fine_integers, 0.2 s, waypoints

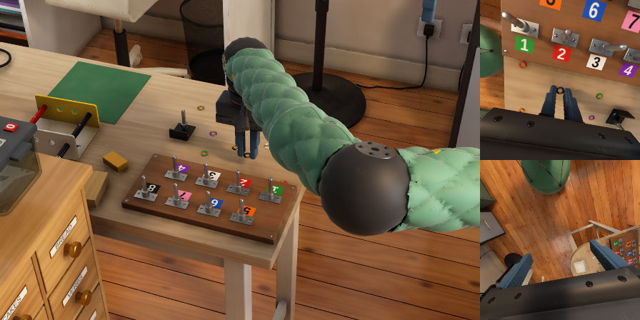R 543 31 322, 0 0 -100, 0 100 0, 110. L 811 266 41, 0 0 -100, 99 14 0, 15. Camera 250 1322 1056, 36 -66 -66, -88 -47 -2
54302,3141,32230,-3,-31387,33,11000,81102,26636,4055,-20535,-23748,6,1496

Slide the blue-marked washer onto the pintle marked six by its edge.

54198,3116,32283,-3,-31405,17,11000,80967,28777,8214,-20534,-23741,18,906
